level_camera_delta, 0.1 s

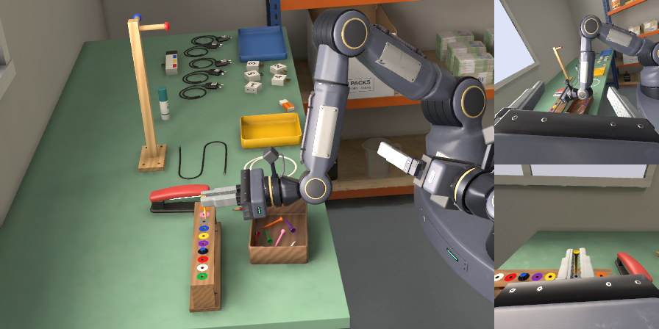R -138 818 1270, -100 7 0, -1 -10 99, 10. L 227 593 1015, -44 7 89, 83 41 38, 110. Camera 1789, -3 50 86, 100 7 0

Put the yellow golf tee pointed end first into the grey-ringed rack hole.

R495503500500500500498 L500500500500500500500
